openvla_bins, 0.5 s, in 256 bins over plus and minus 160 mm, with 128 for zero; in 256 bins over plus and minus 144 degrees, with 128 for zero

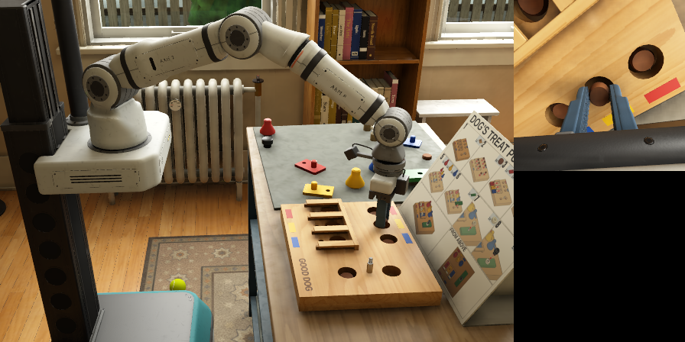R 284 107 1338, 0 89 45, 44 -41 80, 23. Base. Camera 751, 0 -89 -45

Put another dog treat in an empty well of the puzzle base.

129 130 129 128 128 128 87 128 128 128
